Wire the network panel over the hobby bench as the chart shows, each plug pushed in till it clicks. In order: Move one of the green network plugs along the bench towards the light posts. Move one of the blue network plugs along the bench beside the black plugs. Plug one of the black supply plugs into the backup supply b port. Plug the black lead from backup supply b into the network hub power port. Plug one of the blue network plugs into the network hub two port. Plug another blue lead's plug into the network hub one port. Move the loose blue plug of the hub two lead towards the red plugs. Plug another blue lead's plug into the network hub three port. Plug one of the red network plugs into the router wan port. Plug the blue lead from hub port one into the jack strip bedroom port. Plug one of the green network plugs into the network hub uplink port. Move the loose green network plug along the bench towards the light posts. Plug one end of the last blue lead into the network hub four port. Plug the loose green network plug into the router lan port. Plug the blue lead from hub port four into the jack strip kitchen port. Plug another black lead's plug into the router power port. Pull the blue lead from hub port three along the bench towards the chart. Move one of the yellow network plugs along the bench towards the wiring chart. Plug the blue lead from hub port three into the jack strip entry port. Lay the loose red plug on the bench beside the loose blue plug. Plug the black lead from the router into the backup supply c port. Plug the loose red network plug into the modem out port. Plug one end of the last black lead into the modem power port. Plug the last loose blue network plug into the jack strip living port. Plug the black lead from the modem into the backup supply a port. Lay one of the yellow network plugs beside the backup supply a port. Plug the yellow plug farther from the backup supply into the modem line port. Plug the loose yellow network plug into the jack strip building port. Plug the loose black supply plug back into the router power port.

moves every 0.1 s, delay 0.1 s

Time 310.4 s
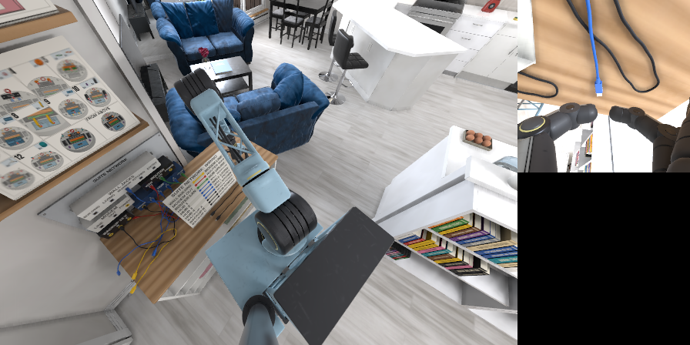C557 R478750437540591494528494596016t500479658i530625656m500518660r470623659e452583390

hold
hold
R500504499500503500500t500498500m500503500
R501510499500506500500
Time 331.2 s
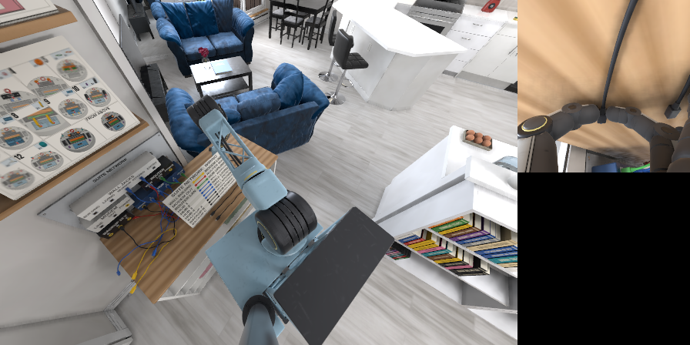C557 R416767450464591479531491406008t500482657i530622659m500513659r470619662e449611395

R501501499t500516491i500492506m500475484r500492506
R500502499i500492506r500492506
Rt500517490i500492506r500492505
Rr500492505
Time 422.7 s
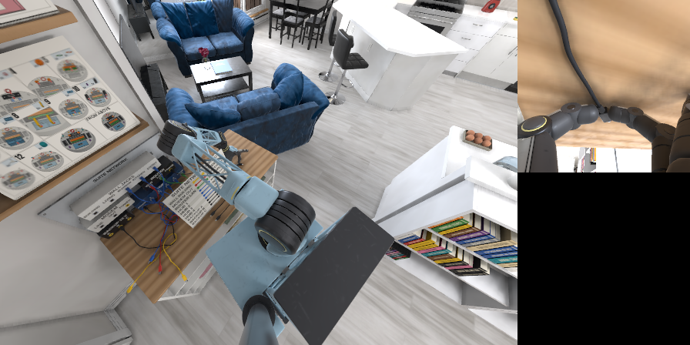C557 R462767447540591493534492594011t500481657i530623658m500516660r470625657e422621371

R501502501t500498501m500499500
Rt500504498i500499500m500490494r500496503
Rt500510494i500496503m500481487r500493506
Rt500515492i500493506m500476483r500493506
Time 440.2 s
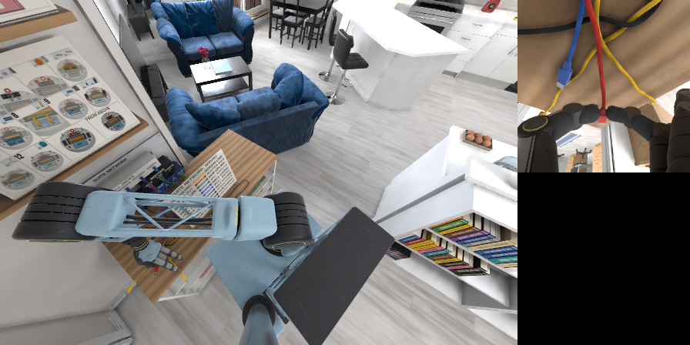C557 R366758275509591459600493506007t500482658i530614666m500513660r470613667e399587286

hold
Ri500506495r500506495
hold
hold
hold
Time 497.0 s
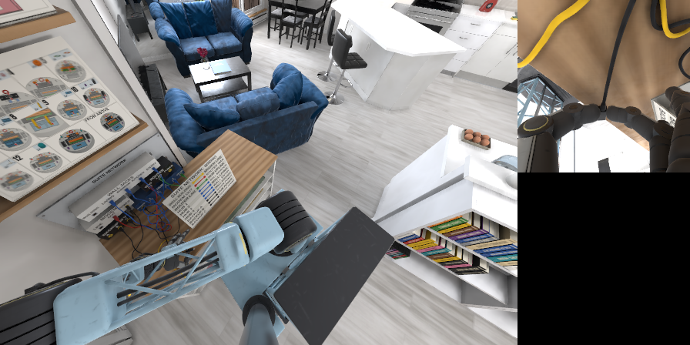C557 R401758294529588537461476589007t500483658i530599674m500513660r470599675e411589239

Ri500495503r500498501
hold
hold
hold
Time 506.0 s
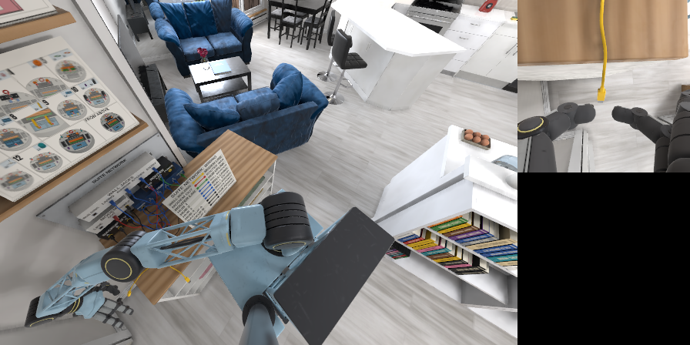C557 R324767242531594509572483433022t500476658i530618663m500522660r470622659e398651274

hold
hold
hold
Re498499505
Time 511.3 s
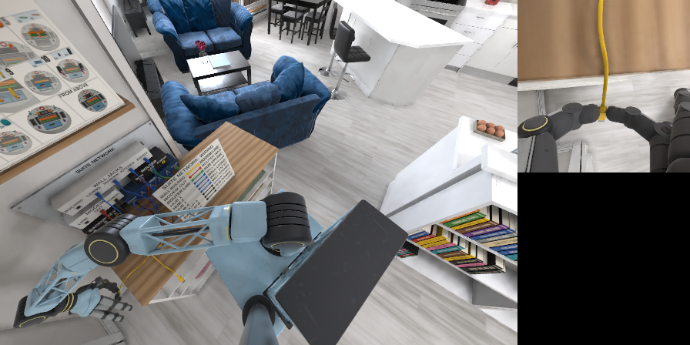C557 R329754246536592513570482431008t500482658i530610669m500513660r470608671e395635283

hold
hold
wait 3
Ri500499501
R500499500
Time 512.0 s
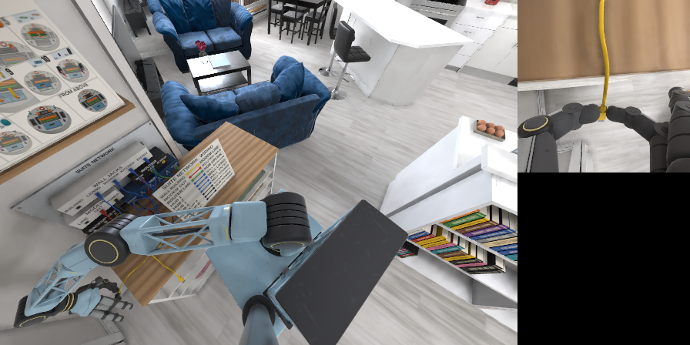C557 R329754246536592513570482431008t500482658i530606672m500513660r470608670e395635283

R500497500i500500499
R501492500i500502498
R501487500
R500482500
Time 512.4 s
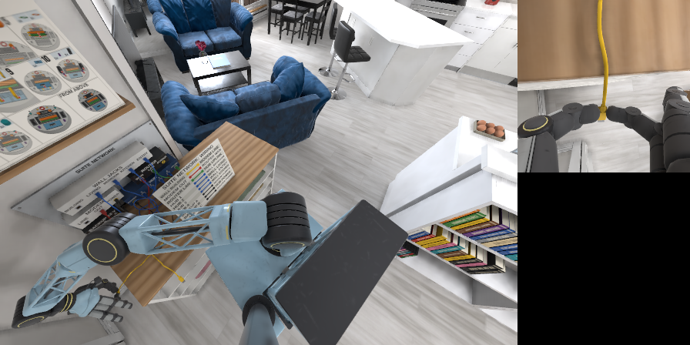C557 R329751246536592513571482431008t500482658i530602674m500513660r470608670e395632284

R500479500
R500482500
hold
R500498501
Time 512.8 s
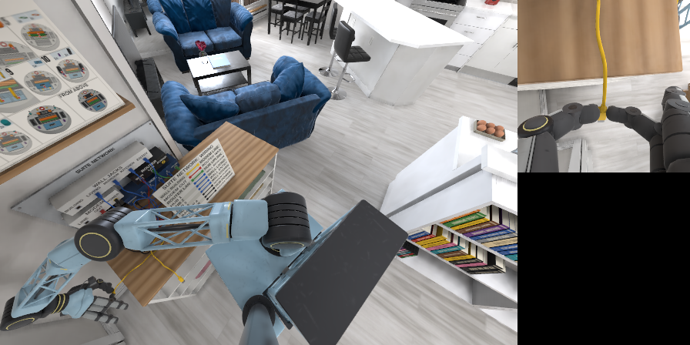C557 R329745246536592512571482432008t500482658i530601674m500513660r470608670e394627285

hold
hold
R499496501500501501500
R498491502499503502500
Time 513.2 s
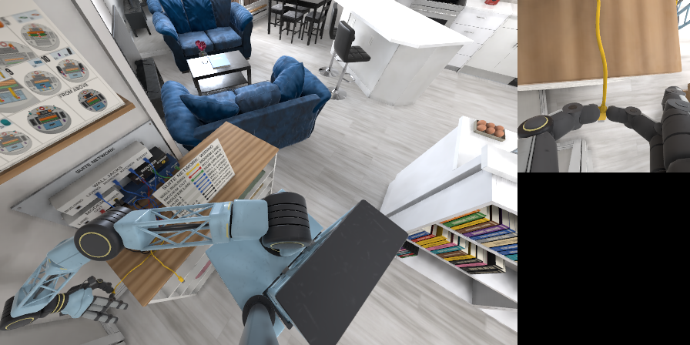C557 R329744246536593512570482431008t500482658i530601674m500513660r470608670e394626286

R496483504497506504500
R494476506495509506500
R490469511493512508500t500508495m500487493
R488466515492516510500t500510494m500485491e506459548
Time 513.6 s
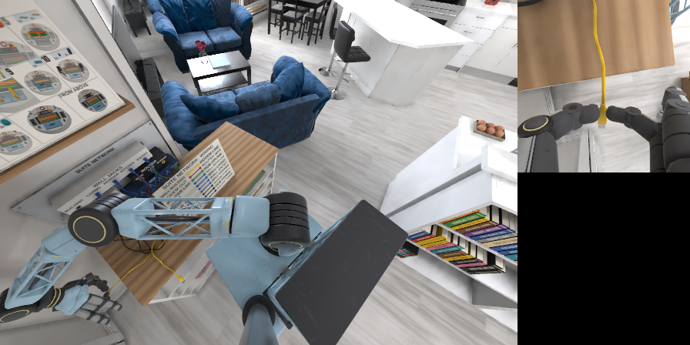C557 R326735248528596502562483424007t500483658i530601674m500513660r470608670e394613297

R487465519492519512500t500511493m500482489
R487466522493521513500t500513492m500480488
R487469525494522513500t500515491m500478486
R487472527495522513500t500516489m500476483
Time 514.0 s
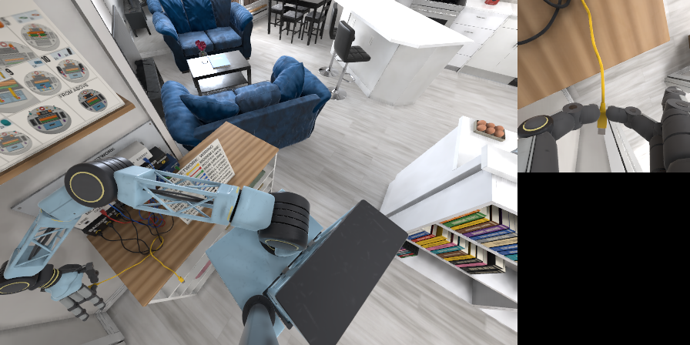C557 R319721257508599487540485409007t500483658i530601674m500513660r470608670e400594317

R487476529497522513500
R488478531498523513500t500518488m500474483
R489480532499523513500
R489481535500523513500
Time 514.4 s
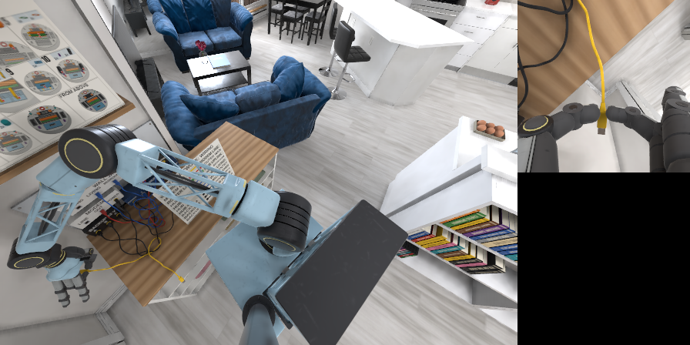C557 R314711270483598486509487401007t500483658i530601674m500513660r470608670e408576324

R490484537502523513500
R491487538503523512500
R491490540504523510500
R491493542504522509500
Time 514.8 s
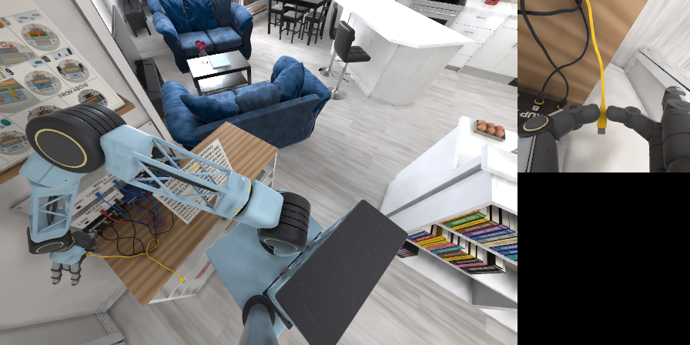C557 R309706287464593498476489403007t500483658i530601674m500513660r470608670e413560313

R491496540504520508500
R492498537504517507500
R493500532504513505500
R495502525504510504500
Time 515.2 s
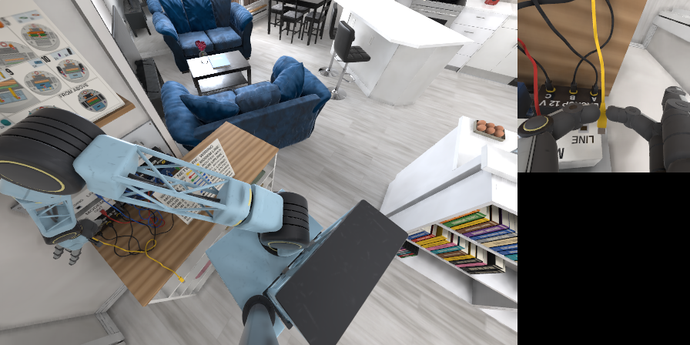C557 R305704304456589512454489412007t500483658i530601674m500513660r470608670e413557299

R497503517503507503500
R498502509502504501500
R499501505t500517489m500476485r500499500
Rt500513492i500505497m500481489r500498501
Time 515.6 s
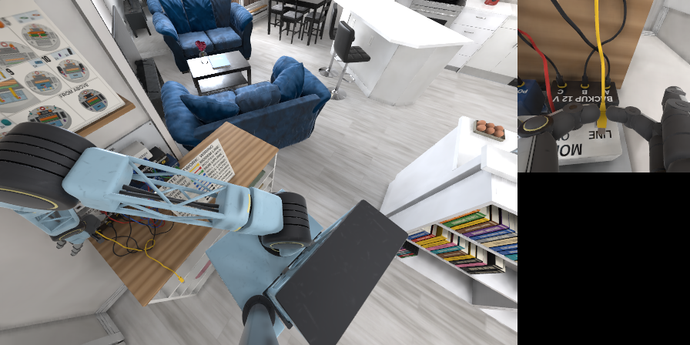C557 R304705309455587517448490415007t500483658i530601674m500513660r470608671e412558294

Rt500510494i500504498m500486493r500497502
Rt500509494i500505497m500487493r500495503
Rr500497502
Ri500506496r500507495
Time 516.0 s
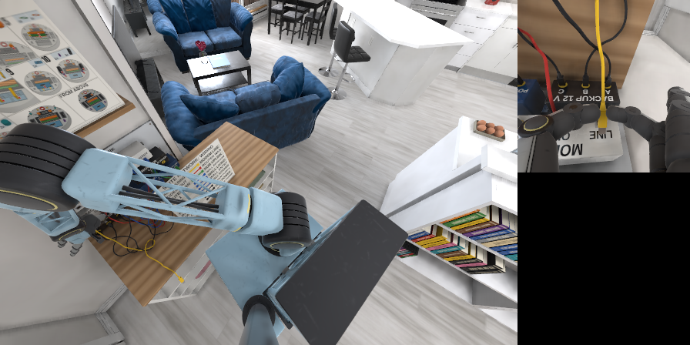C557 R304705309455587518448490415007t500483658i530606672m500513661r470603673e412558294

Rt500509495i500507495r500511492
Ri500507495r500511492
Ri500508494r500512491
Ri500509493r500513489
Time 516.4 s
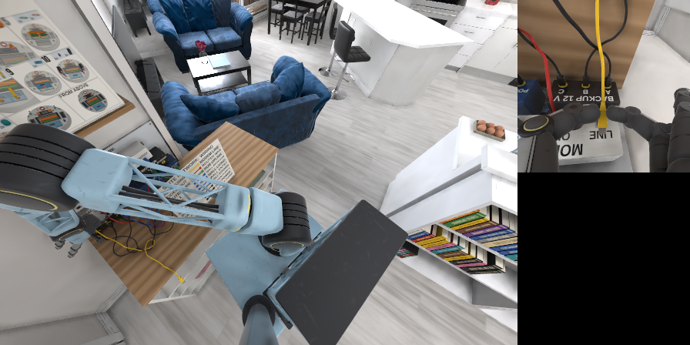C557 R304705309455587518448490415007t500483658i530614666m500513661r470616664e412558294

Ri500509493r500510491
Ri500508493
hold
hold
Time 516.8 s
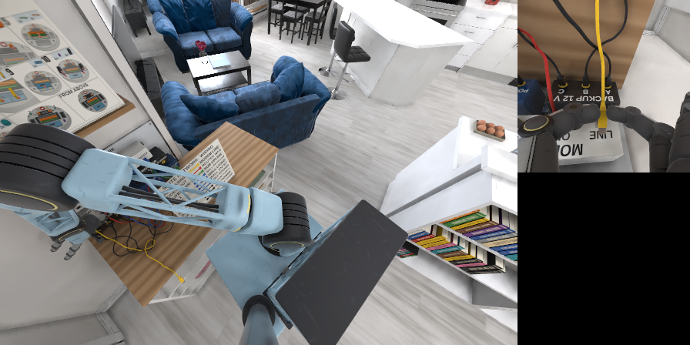C557 R304705309455587518448490415007t500483658i530622660m500513661r470626656e412558294

hold
R499501501499501498500
R498502501498501495500
R496503503496501492500
R496503503495502490500
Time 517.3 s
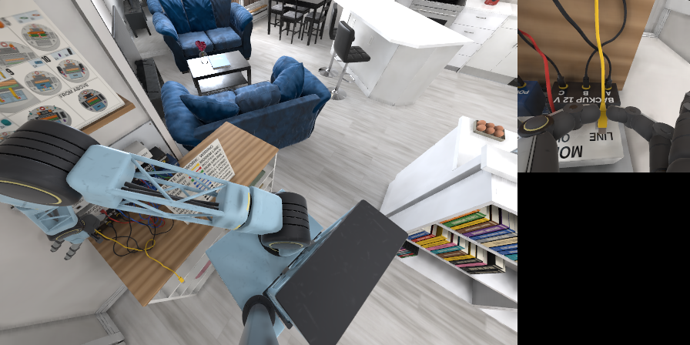C557 R304706309459590517446491416007t500483658i530621660m500513661r470626655e411561303

R496504502495502489500
R496503501495501489500
R497503501496501492500
R498501502497501495500
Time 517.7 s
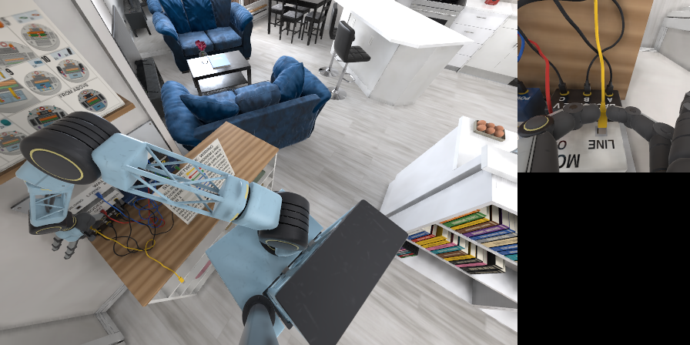C557 R302708310474596511443494418007t500483658i530621660m500513661r470626655e409569316

hold
hold
hold
hold
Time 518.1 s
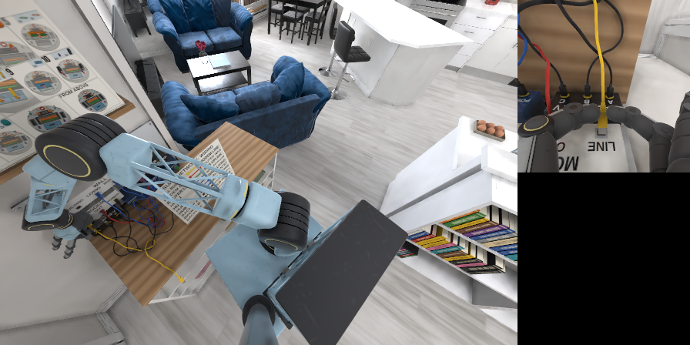C557 R302708310477597510443495418007t500483658i530621660m500513661r470626655e408570317

hold
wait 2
R499501501500500499500
R499501502
R498501503
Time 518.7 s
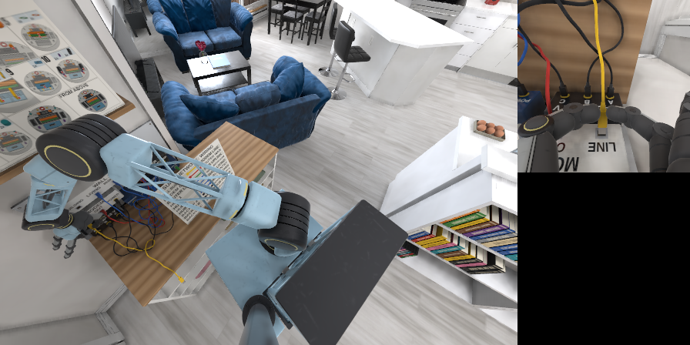C557 R302709310478597510442495418007t500483658i530621660m500513661r470626655e408571317

R497499503500499500500
R497499502
R498499502
R499499501
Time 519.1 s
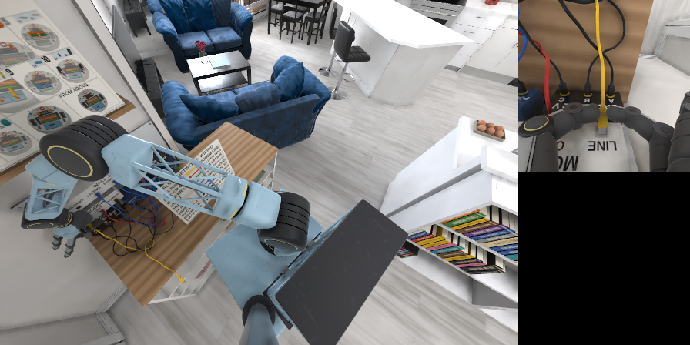C557 R301709311478597509443495418007t500483658i530621660m500513661r470626655e408572318

hold
hold
hold
R500498500
hold
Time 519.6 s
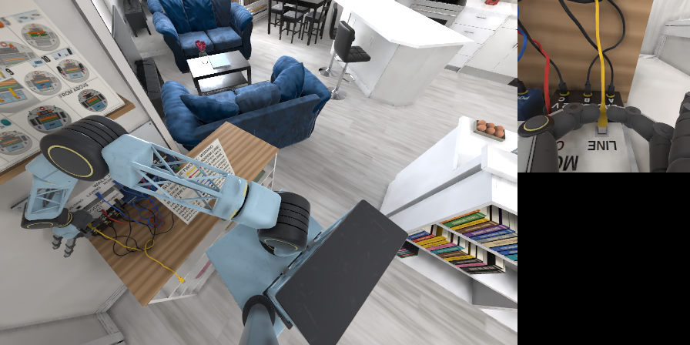C557 R301708312478597509443495418007t500483658i530621660m500513661r470626655e408572318

R500498501
R498498502
hold
R498498501
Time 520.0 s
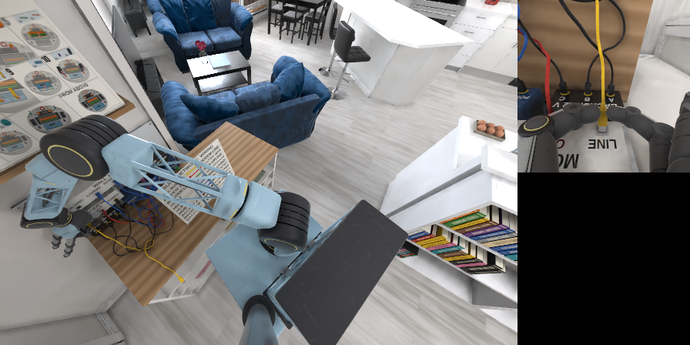C557 R300708312478597509443495418007t500483658i530621660m500514661r470626655e408572318

R499498501
R498497501
hold
R499498501
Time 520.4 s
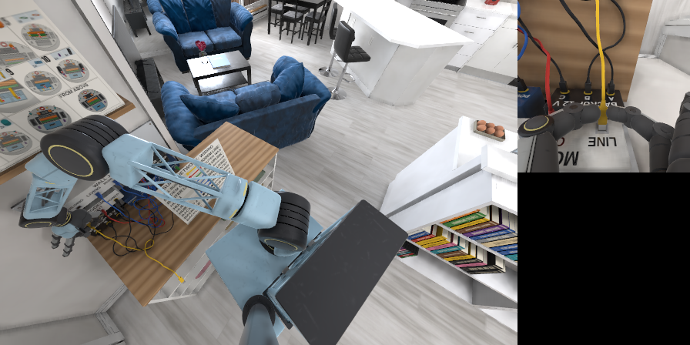C557 R300707312478597509443495418007t500483658i530621660m500514661r470626655e408572318

hold
hold
hold
R500498500
R500497500e501500504
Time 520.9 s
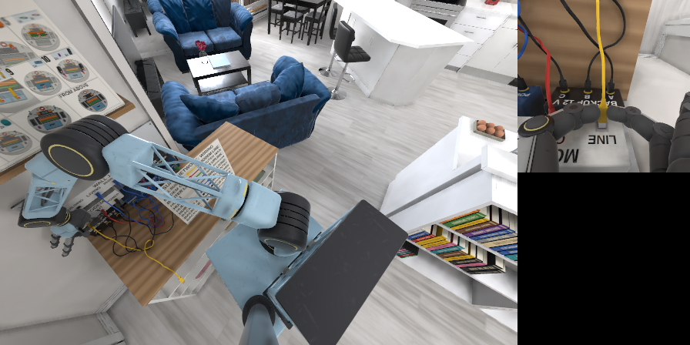C557 R300707312478597509443495418007t500483658i530621660m500514661r470626655e408572318

R500496500
R500497501
R500497501
R500497501
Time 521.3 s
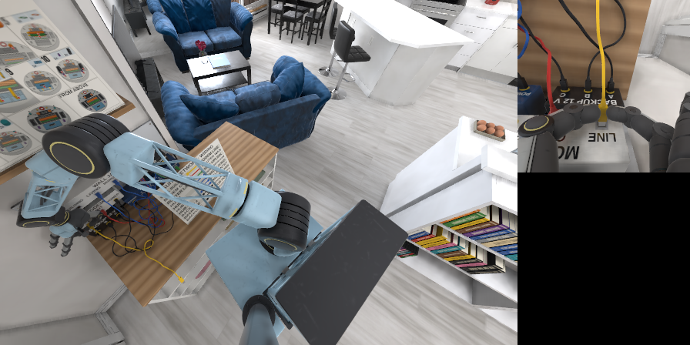C557 R300706312478597509443495418007t500483658i530622660m500514661r470626655e408572320

hold
hold
hold
R499499501
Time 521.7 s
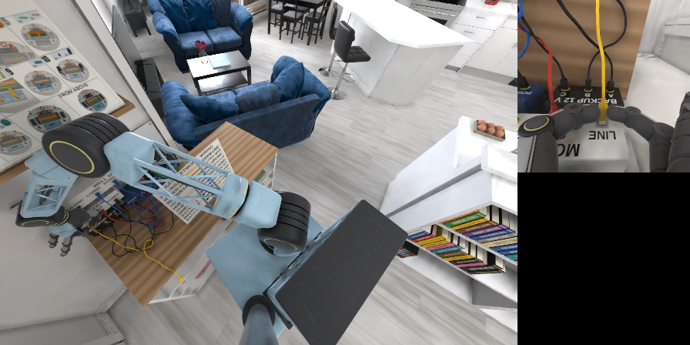C557 R300705312478597509443495418007t500483658i530622660m500514661r470626655e408572320

R498499501501500501500
R498499502502500503500
R498500501503500504500i500505495
R499499501503500504500
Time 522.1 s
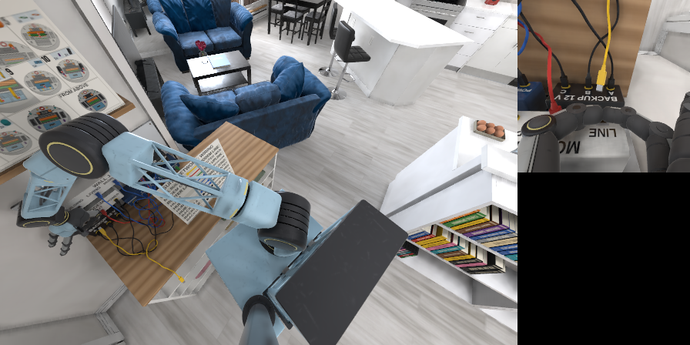C557 R299705313475596512443495418000t500488656i530622660m500506657r470626655e409570317

R499500501502500503500i500505495
Ri500505495
hold
Ri500505495
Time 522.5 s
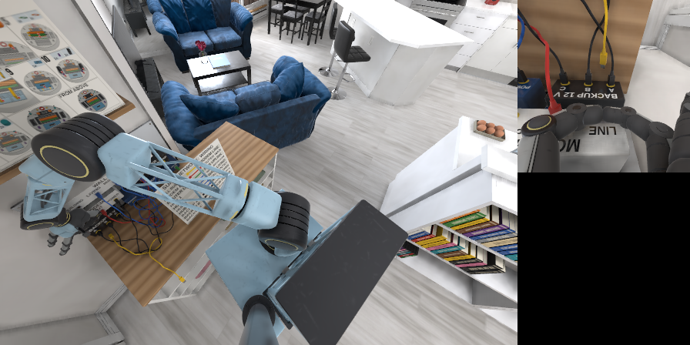C557 R298705313472595514443495418000t500488656i530623659m500506657r470626655e409569316

Ri500505495
Ri500505495
Ri500505495
Rt500497502i500501499m500506503r500499502
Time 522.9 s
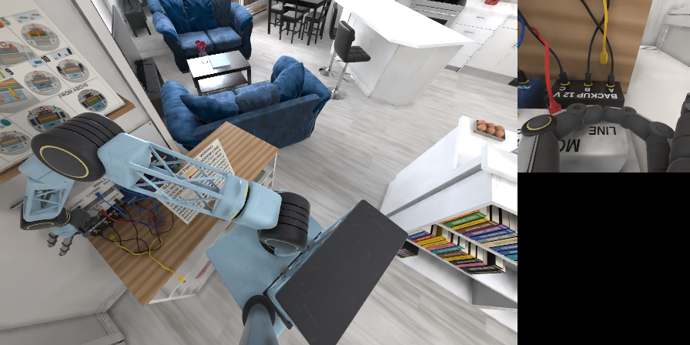C557 R298705313472595514443495418000t500488656i530624658m500506657r470626655e409569316

R504498497500499500500t500493502i500501499m500511503
R510497493501498501500t500489503i500502498m500513503
R520494485502495501500t500490501m500511501
R529492479503490500500
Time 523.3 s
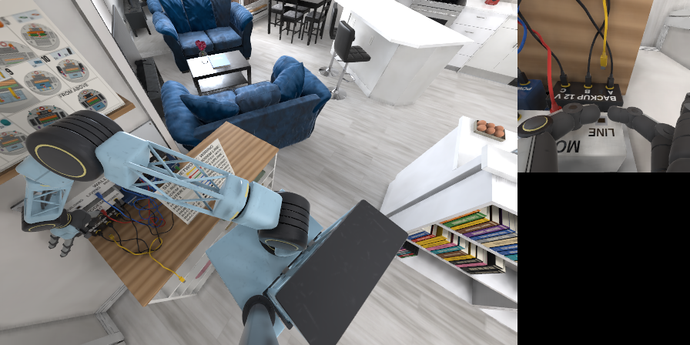C557 R303704310471595514447496415016t500479658i530622659m500519660r470625657e411564313

R538492473503484499500m500503500
R545493469504478497500
R549496468504473495500
R549499470504469494500
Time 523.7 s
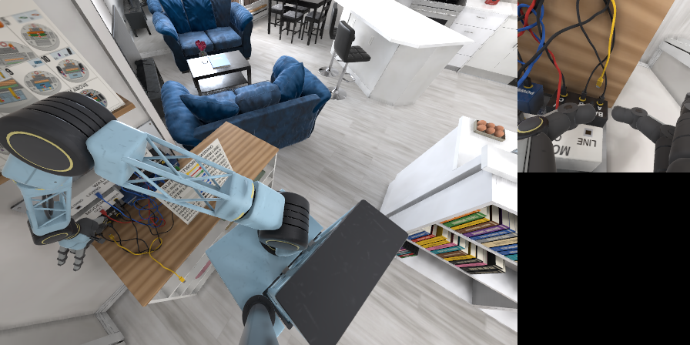C557 R321701297470595510476502403022t500476657i530622659m500521660r470625657e418551310

R548502473505467493500
R548503474505467492500
R546505474505466491500
R545507476506465491500
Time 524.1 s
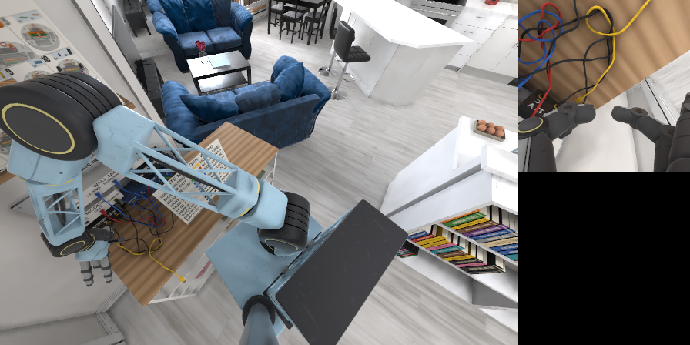C557 R342702285477597504526510404022t500476658i530622659m500521660r470625657e423545314

R544509479506465492500
R544511479507465492500
R543513480508466491500
R541516480508466491500
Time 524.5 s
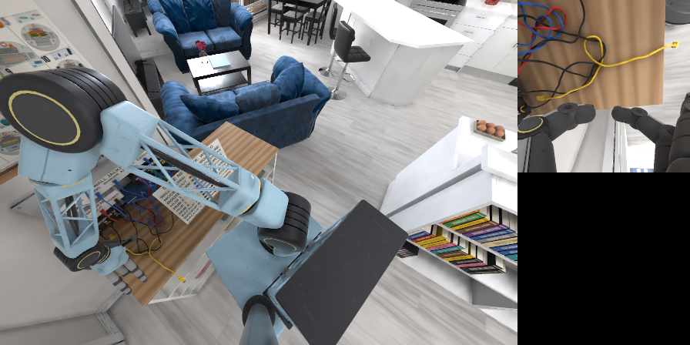C557 R361707275486599505572514432022t500476658i530622659m500521660r470625657e424545315

R540519481508466492500
R540521482509467492500e488512487
R539522483511468492500e486514480
R536524484512468493500
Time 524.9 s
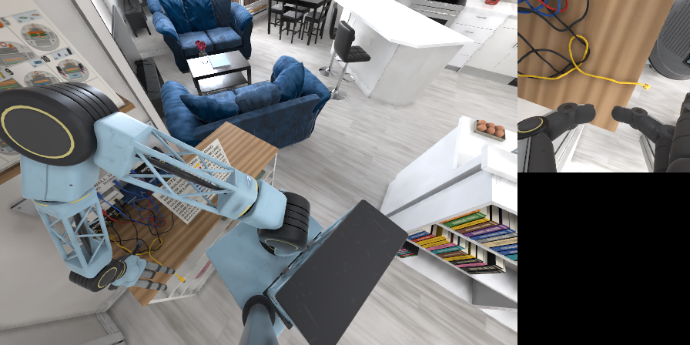C557 R378716268493599514597510478022t500476658i530622659m500521660r470625657e419550308

R535527483512469494500
R535529484513470495500
R534531484514471496500
R533532485514473498500
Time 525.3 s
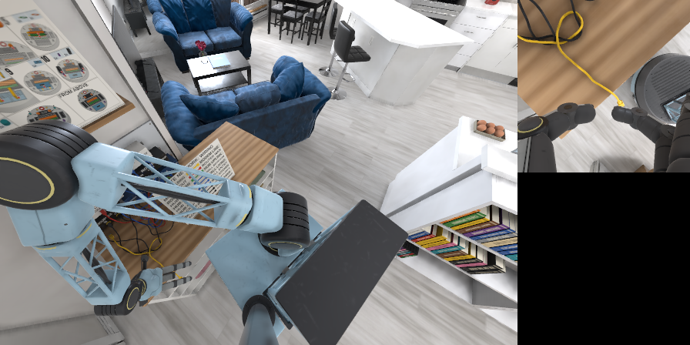C557 R393728261490595529597502526022t500476658i530622659m500521660r470625657e412558290

R530531486514475500500
R527528488513478501500e490532447
R521524490511482501500
R516520493508487502500
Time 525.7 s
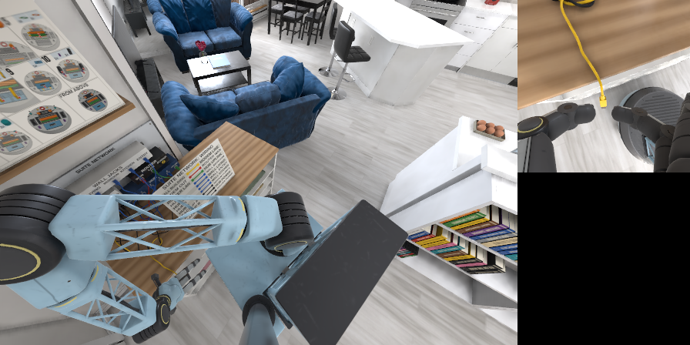C557 R404741256478588541583494556022t500476658i530622659m500521660r470625657e408572267

R511514495505492502500
R507508497503495501500
R503503499
hold
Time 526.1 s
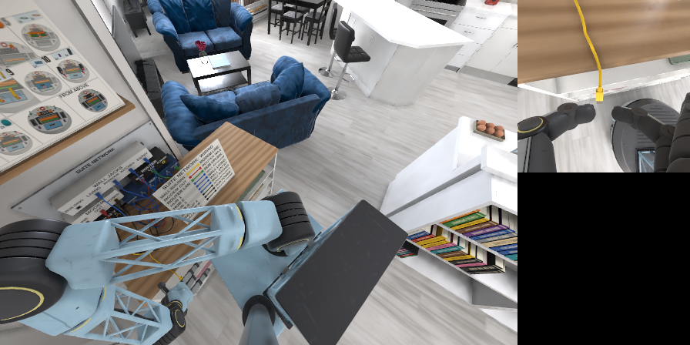C557 R408745255473586544577492563022t500476658i530623659m500521660r470625657e407577259

R501500500500500500500
hold
R500500501
R497503503
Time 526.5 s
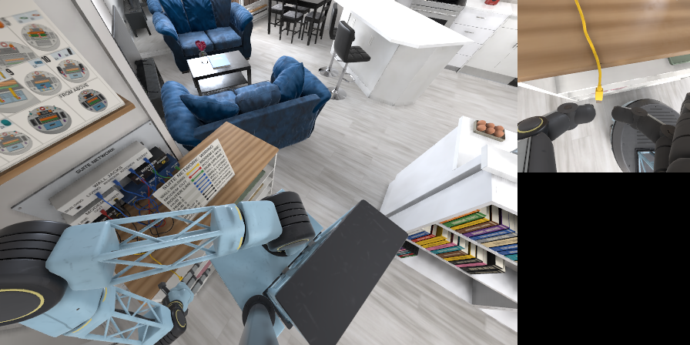C557 R408745255473586544577492563022t500476658i530623659m500521660r470625657e407577259

R495508505500501499500
R492513508501502498500
R489516510
R489516511500501498500
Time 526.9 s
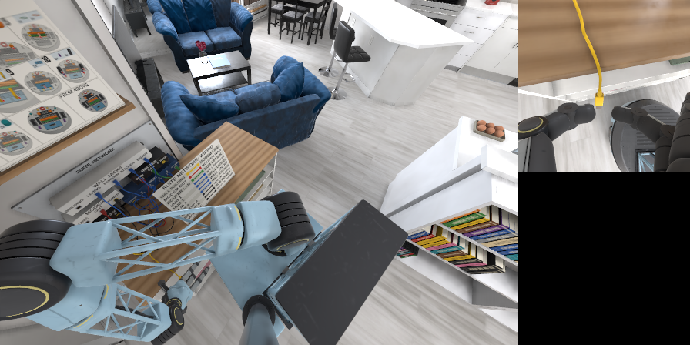C557 R404750258475586545578490562022t500476658i530622659m500521660r470625657e405582261

R491514510
R493509508
R496506505500501500500
hold
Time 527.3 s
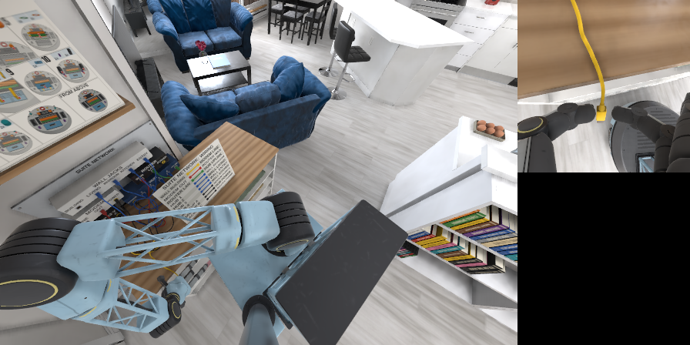C557 R401755261477586545579489561022t500476658i530623659m500521660r470625657e403586263

R499500501500500500500
hold
hold
R500500501t500503500i500502498m500498500
Rt500506500m500495500
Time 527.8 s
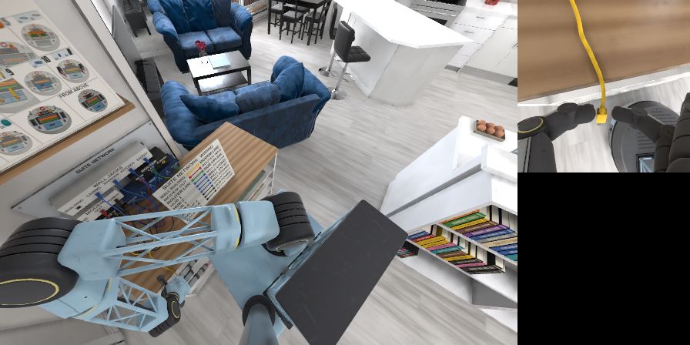C557 R401755262477586545579489561022t500476658i530623659m500521660r470625657e403586263

R500500501
Rm500495500
Rt500503500m500495500
Rt500500499m500496498
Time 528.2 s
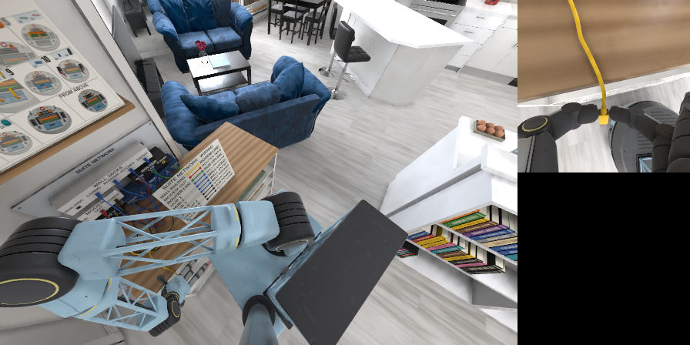C557 R401755262477586545579489561012t500481658i530622660m500517660r470625657e403586264

R500500500t500506496i500499500m500488493r500496504
Rt500511493i500496503m500481487r500493506
Rt500513492i500493505m500479487r500493506
Rt500514492i500494504m500478487r500492506
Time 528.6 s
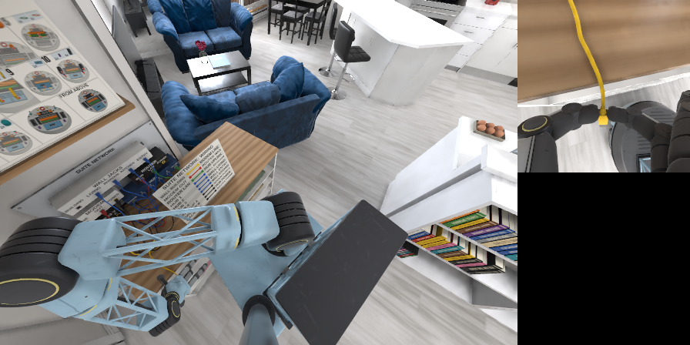C557 R401755262477586545579489561009t500482657i530615665m500514659r470620661e403586264

Rt500514492i500497502r500492506
Rt500515492i500499500m500477486r500492506
R500498500r500492505
R500495500t500515491m500476485r500492505
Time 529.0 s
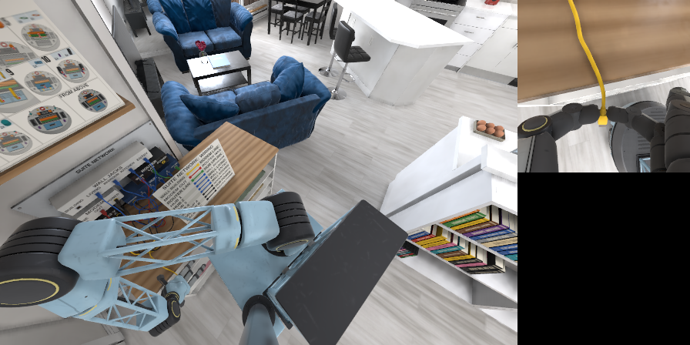C557 R401755262477586545579489561008t500483657i530605672m500514659r470611668e403585264

R501490500t500515491i500504497r500494504
R501486500r500493504
R500481500e505483507
R500479500r500498501
